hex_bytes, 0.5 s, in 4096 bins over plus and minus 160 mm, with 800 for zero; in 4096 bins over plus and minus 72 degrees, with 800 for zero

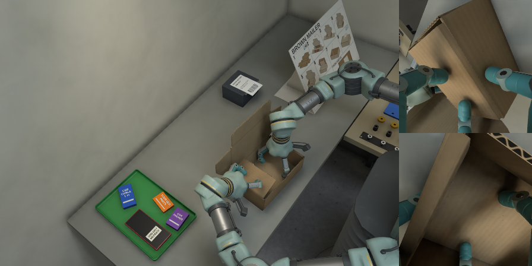R 199 1190 813, 1 100 1, -70 2 -72, 92, tips 0 -54 147, 46 27 147, -47 27 147. L 79 1117 691, 52 68 53, -47 74 -48, 50, tips 0 36 142, 27 -17 141, -27 -17 141. Base. Camera 1208, -6 77 63, 100 8 0

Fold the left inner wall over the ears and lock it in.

8008008008008008005E48008008008008008008008008007F289991058E7F9804A958007ED7DF7F580C7EC8178117E3800800800
